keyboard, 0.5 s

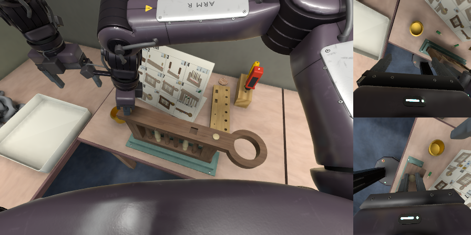R -165 411 281, -24 97 -4, -16 0 99, 18. L -309 350 338, 0 100 0, 100 0 4, 110. Base. Camera 684, 0 86 51, 100 0 0

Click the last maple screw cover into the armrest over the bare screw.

R> z16
